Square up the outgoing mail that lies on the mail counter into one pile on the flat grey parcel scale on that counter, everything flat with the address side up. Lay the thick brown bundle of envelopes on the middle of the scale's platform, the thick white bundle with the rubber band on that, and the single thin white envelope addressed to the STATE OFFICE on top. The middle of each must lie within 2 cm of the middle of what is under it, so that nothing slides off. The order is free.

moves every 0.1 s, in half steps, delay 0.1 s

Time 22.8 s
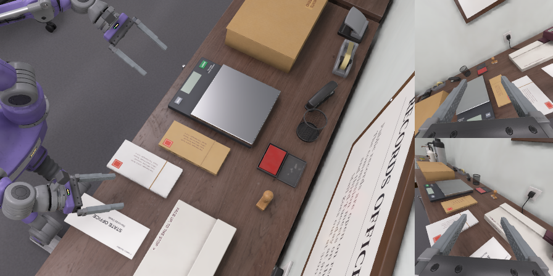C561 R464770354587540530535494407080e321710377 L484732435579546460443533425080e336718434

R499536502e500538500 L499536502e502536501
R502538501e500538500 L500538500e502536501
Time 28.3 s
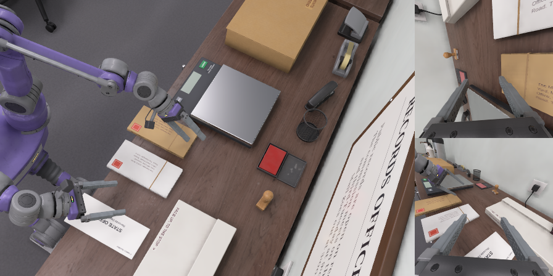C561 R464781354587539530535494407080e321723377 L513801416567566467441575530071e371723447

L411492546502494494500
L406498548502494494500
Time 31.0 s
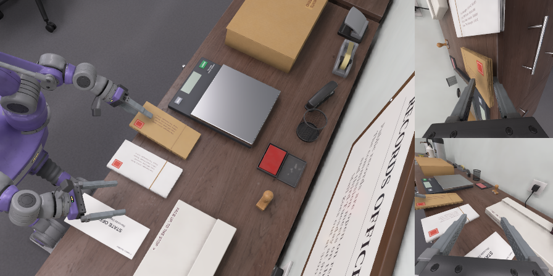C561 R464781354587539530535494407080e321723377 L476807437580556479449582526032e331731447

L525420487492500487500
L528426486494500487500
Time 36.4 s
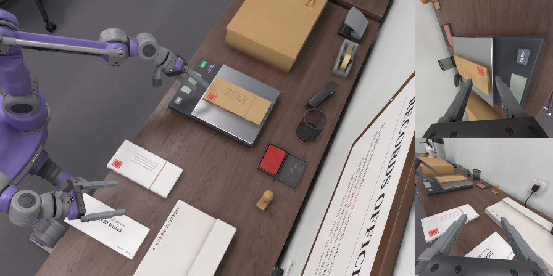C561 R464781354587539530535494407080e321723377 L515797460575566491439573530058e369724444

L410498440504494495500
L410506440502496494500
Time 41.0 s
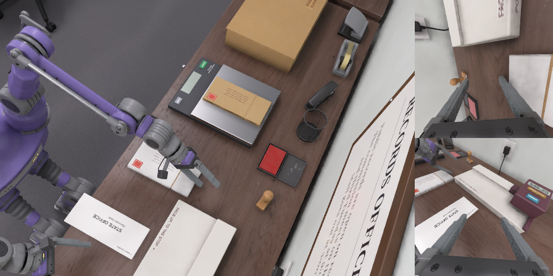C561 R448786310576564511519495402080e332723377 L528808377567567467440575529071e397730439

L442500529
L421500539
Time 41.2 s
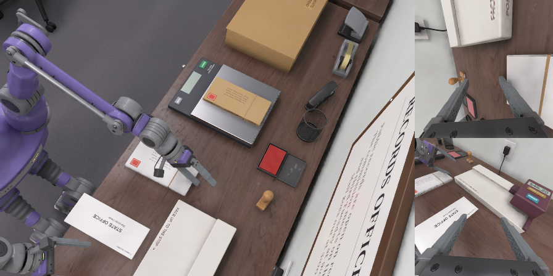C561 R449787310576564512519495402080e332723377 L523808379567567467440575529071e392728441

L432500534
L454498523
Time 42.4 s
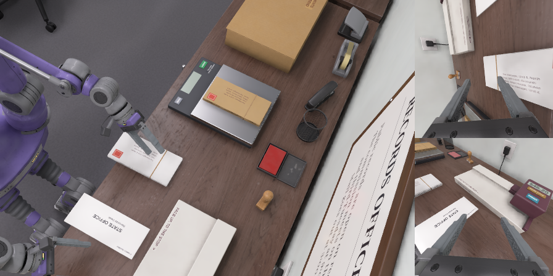C561 R448786310576564512519495402080e332723377 L480799401561565454441576529063e344726456

L408514547489512502500
L416520543489512501500
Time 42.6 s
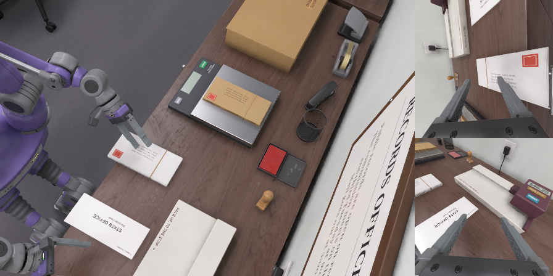C561 R448786310576564512519495402080e332723377 L470800407558563448442577528063e333730454

L426530538489512501500
L436536533491512501500
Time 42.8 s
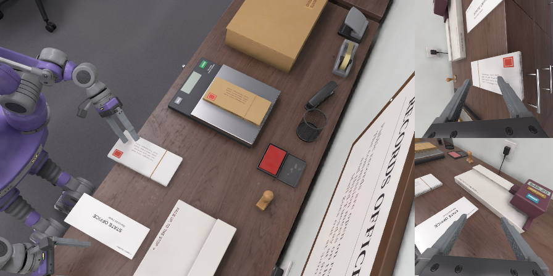C561 R448786310576564512519495402080e332723377 L461802411556560443444578527063e326734448

L454542525494510500500
L471544516494506498500
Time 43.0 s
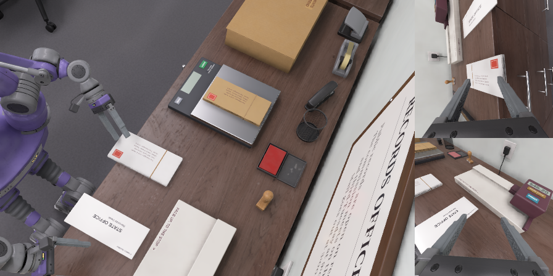C561 R448786310576564511519495402080e332723377 L454806414554558439445579527063e323736443

L489528507496504499500
L497510503
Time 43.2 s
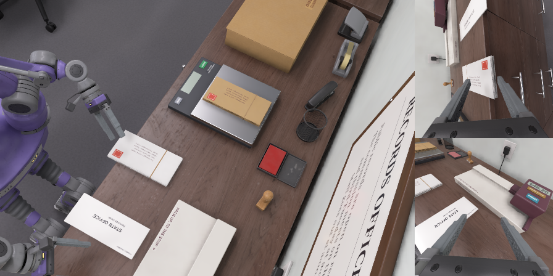C561 R448786310576564511519495402080e332723377 L452810415553557437446580526063e324735442

hold
hold
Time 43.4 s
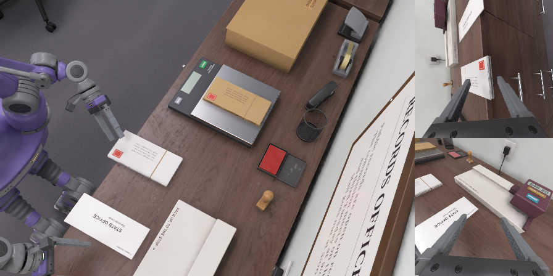C561 R449786310576564511519495402080e332723377 L452811416553556436446580526063e325735441

L515516480
L532530462
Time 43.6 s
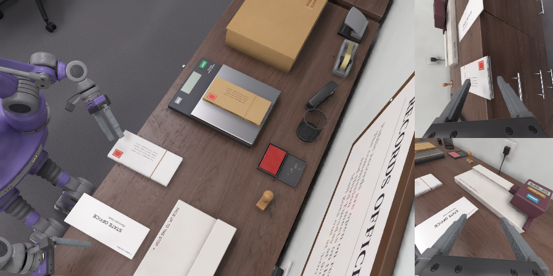C561 R448786310576564511519495402080e332723377 L452811416553556436446580526063e325735441

L534532461
L528526467
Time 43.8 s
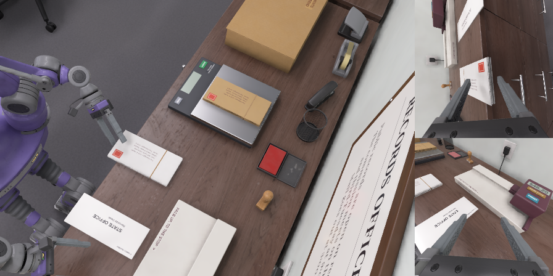C561 R448786310576564511519495402080e332723377 L456815411553556436446580526063e336729448

L518516479
L511504491
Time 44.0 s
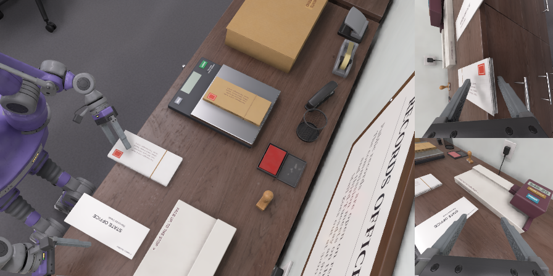C561 R448786310576564511519495402080e332723377 L459818407553556436446580526063e341727449

L505486497
L503468499500500500460
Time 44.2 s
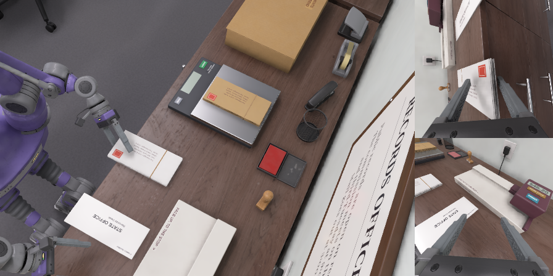C561 R448786310576564511519495402080e332723377 L460818407553556436446580526063e341727450

L505444497497500495460
L510426495493500489460
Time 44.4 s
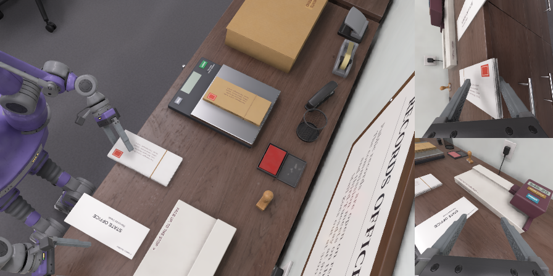C561 R448786310576564511519495402080e332723377 L460813407553556436446580526063e336729450

L515418492492500487460
L520416490492500485460
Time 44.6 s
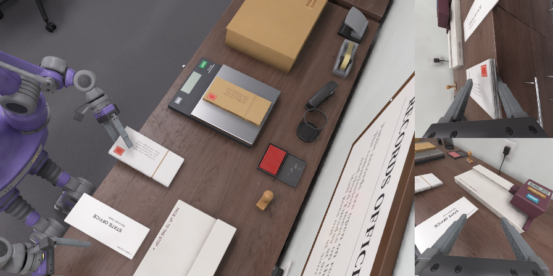C561 R448786310576564511519495402080e332723377 L461807406555553435449582525046e334730450

L525418487492500485469
L528426486492500487500
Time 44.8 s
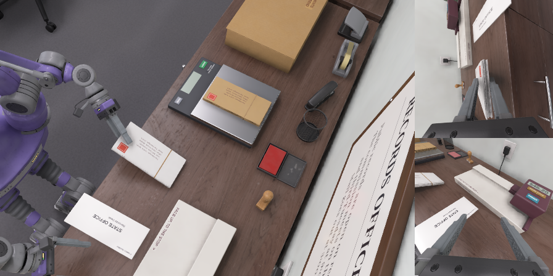C561 R448786310576564511519495402080e332723377 L464795405558547434455586522016e329732450

L518456491496500492500
L508484496
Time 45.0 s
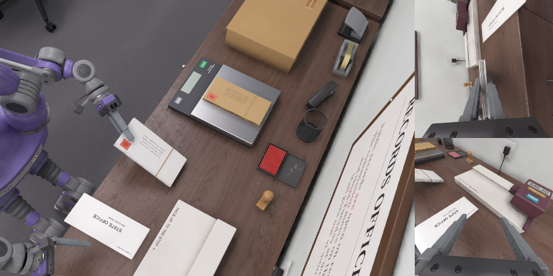C561 R448786310576564511519495402080e332723377 L467788404560543433458589520014e330732450

hold
hold
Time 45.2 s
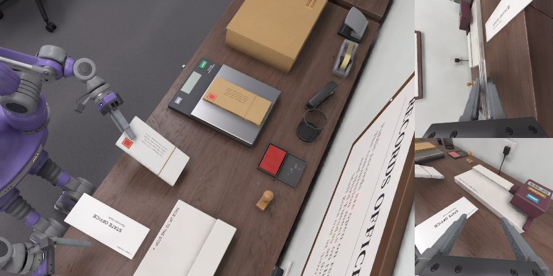C561 R448786310576564511519495402080e332723377 L467788403560543433459589520013e330732450

L520496515498502499500
L543494529499502497500
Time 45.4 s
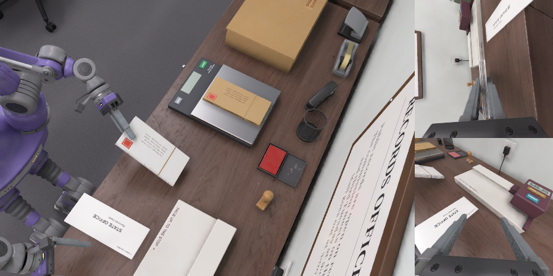C561 R448786310576564511519495402080e332723377 L467788404560543432459589520013e331731449

L562492542499502497500
L570490549499500497500
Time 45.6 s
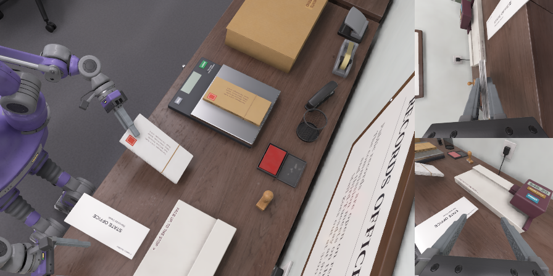C561 R448786310576564511519495402080e332723377 L473787407560542432460589520013e339728445

L576486557499500496500
L581484561
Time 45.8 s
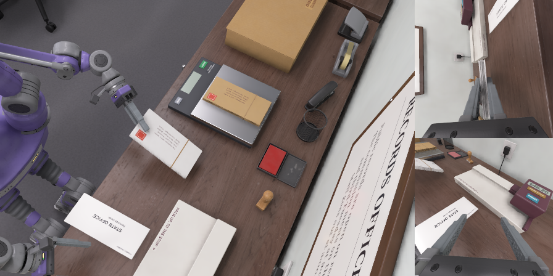C561 R448786310576564511519495402080e332723377 L481785413560541431461590519013e349726442

L585484567499498496500
L586484569499496496500
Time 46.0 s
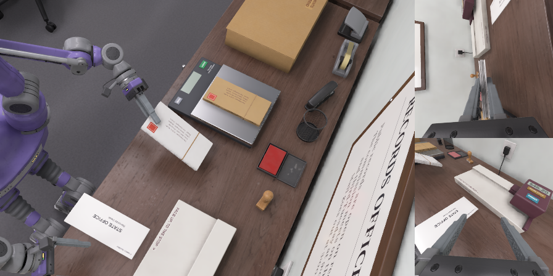C561 R448786310576564511519495402080e332723377 L490784420560540431462590519013e359724441

L584486570498498493500
L581488572498498493500
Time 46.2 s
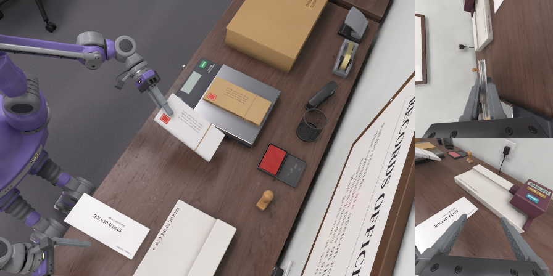C561 R448786310576564512519495402080e332723377 L499782428562539431463591519013e370724443

L580492576497498495500
L580494576497498495500
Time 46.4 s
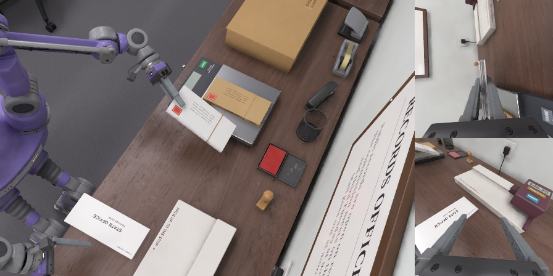C561 R448786310576564512519495402080e332723377 L508781436563537431465592518013e380724445

L578498577498498493500
L576502574498498493500
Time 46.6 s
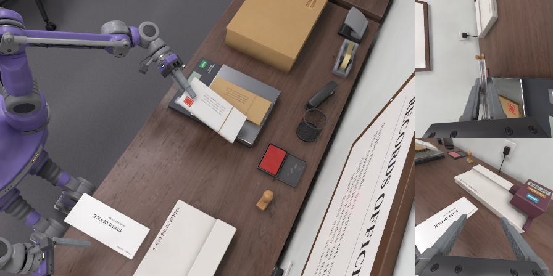C561 R448786310576564512519495402080e332723377 L517780444564535431467593517013e389726449

L571506570497500495500
L565512564497500497500
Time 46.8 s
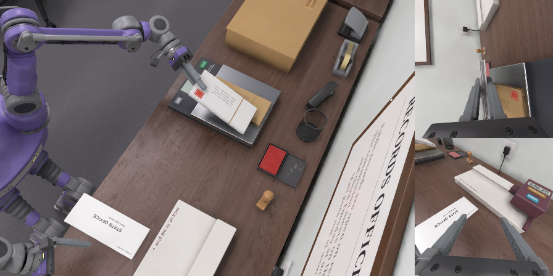C561 R448786310576564512519495402080e332723377 L525781452564533431469594516013e398729454

L554518554497500497500
L543520542497500497500
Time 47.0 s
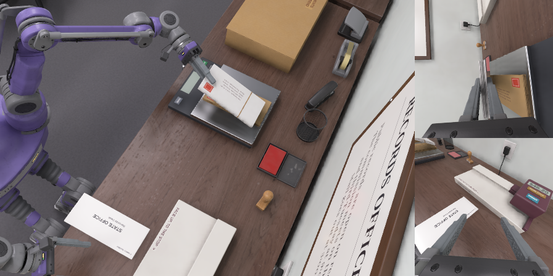C561 R448786310576564512519495402080e332723377 L531782459564531430470594515013e405732458

L529524520
L516526503501500498500
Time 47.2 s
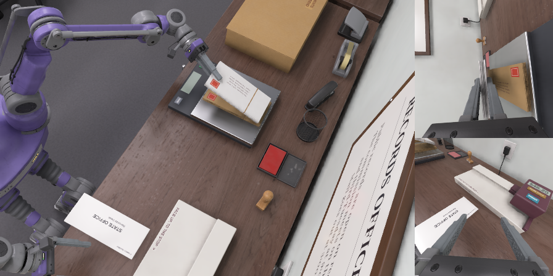C561 R448786310576564512519495402080e332723377 L536785463564530430471595514013e409735461

L505516497
hold
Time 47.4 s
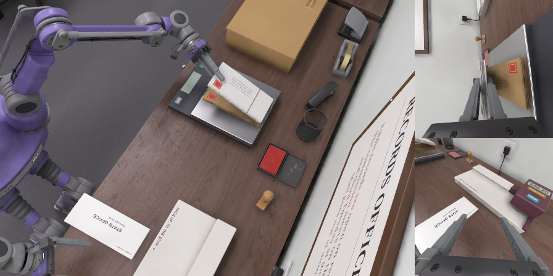C561 R449786310576564511519495402080e332723377 L537788463565530430472595514013e410735461

hold
L498500499500500500540
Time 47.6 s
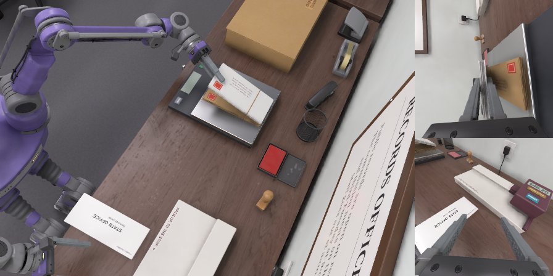C561 R448786310576564511519495402080e332723377 L537788463565530430472595514013e410735461

hold
hold
hold
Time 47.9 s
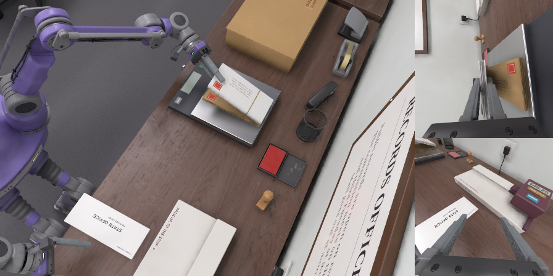C561 R448786310576564511519495402080e332723377 L537788463565530430472595514023e410735461

hold
hold
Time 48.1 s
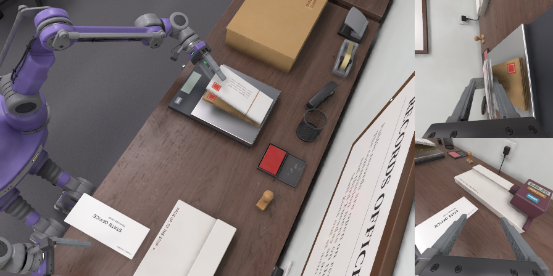C561 R448786310576564511519495402080e332723377 L537788463565530430472595514052e410735461

L500502500501500503500
L500514500508500515500
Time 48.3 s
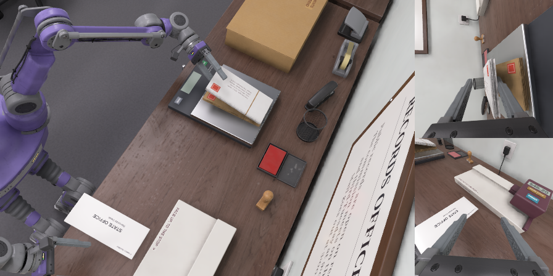C561 R448786310576564511519495402080e332723377 L537788463565530430472595514053e410735461

L500524500514500528500
L500526500516500533500
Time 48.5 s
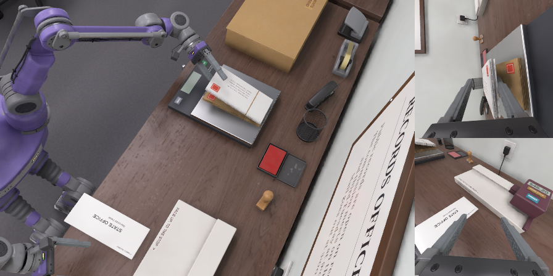C561 R448786310576564511519495402080e332723377 L537790463562537431465592518053e410735461

L499526502518500535500
L490526505518500535500
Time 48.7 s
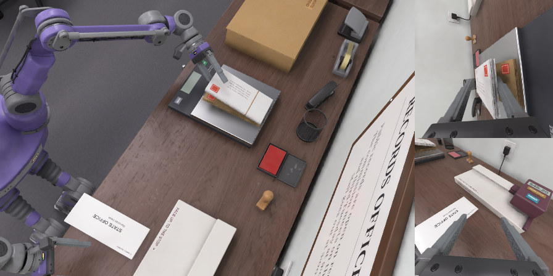C561 R448786310576564511519495402080e332723377 L536793463557549434453585523053e411736461

L478522509516500533500
R500500500 L463512517510500520500
